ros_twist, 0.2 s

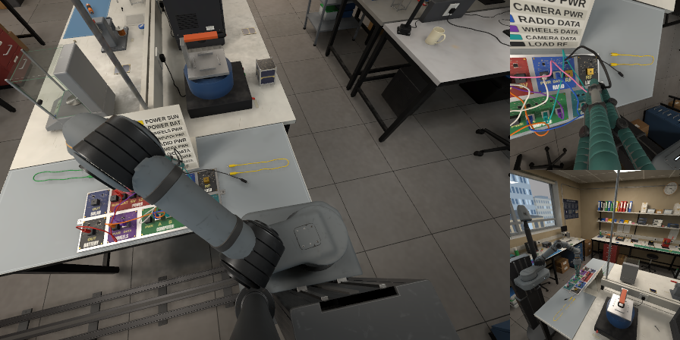R 399 374 1074, 23 -35 -91, 68 -61 41, 15. Base. Camera 2 159 1708, 46 -8 -89, -17 -98 0

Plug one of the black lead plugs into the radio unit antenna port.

twist: {linear: {x: 0.008, y: 0.055, z: -0.251}, angular: {x: -0.18, y: -0.03, z: 0.07}}
gripper: {position: 0.010}
cmd_vel: {linear: {x: 0.000, y: 0.000}, angular: {z: 0.00}}
